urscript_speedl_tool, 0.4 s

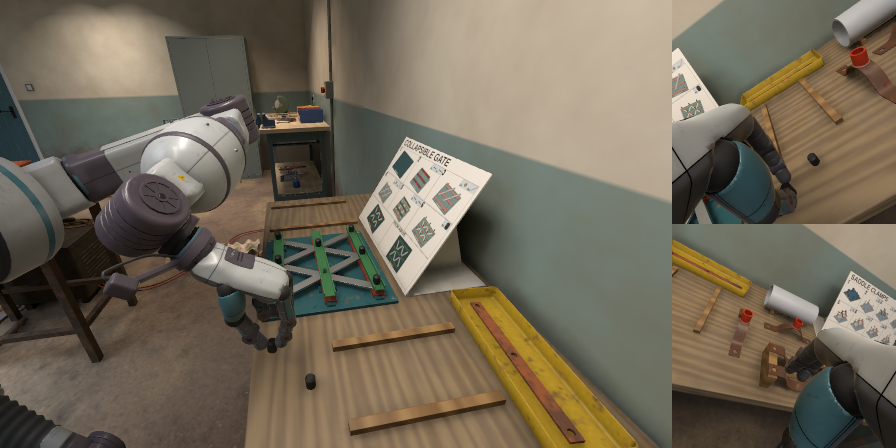R -190 252 56, 0 100 0, 99 0 -17, 119, tips 21 -14 152, 30 130 154, 6 130 155. L -112 362 346, 7 100 1, -98 7 -17, 0, tips 21 -44 153, 24 -74 155, 9 -54 83. Camera 424, -1 43 90, 100 2 0

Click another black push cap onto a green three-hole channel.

speedl(in_tool([0.001, 0.000, 0.000, 0.00, 0.00, 0.00]), a=5) # right
rq_move(0) # right
set_thumb([0.000, 0.000, 0.000]) # right
set_index([0.000, 0.000, 0.000]) # right
set_middle([0.000, 0.000, 0.000]) # right
speedl(in_tool([-0.242, -0.017, -0.022, 0.00, 0.00, 0.00]), a=5) # left
rq_move(255) # left
set_thumb([0.000, 0.000, 0.000]) # left
set_index([0.000, 0.000, 0.000]) # left
set_middle([0.000, -0.003, -0.009]) # left
